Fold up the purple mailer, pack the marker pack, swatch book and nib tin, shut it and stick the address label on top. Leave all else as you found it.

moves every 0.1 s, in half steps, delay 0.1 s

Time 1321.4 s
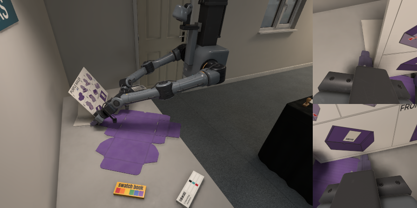C533 R409687508430571496491497600000e485627584 L394686472429570509513501599000e515615464

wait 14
R494502476
hold
hold
hold
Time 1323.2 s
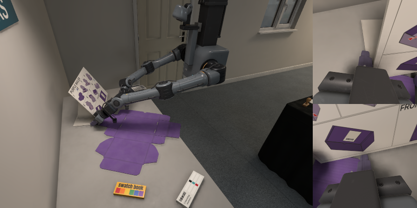C533 R409686508430572496491497600000e486627584 L394686471429570508513501599000e515615464

R493504474
hold
R493504474
hold
hold
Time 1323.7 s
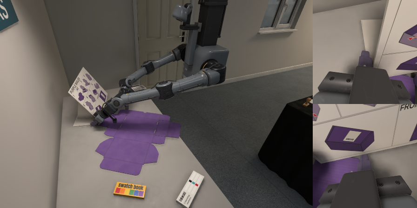C533 R409686508430572496491497600000e486627583 L394686471429570508513502599000e515615464

hold
hold
hold
hold
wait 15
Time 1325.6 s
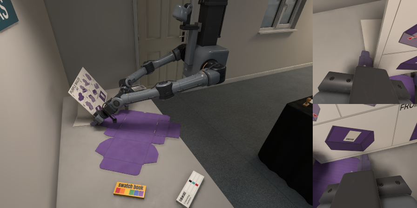C533 R409687507430572496491497600000e486627583 L394686471429570508513502599000e515615464

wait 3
R496502475
R496500475
R495498473
R495496473e499490494
R495494473
hold
